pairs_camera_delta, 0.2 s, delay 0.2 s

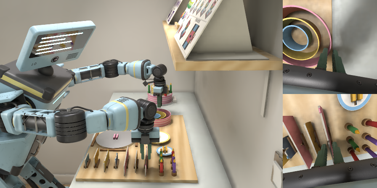R 19 255 1138, 3 95 32, 100 -1 -6, 16. L 109 64 1645, 2 95 32, 31 -32 90, 14. Base. Camera 676, -2 -95 -32

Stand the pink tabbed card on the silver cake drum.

R: position x=+0 y=+14 z=+5 grip=-6 | L: position x=+0 y=+0 z=+0 | base forward=+0 left=+0 turn_left=+0.0
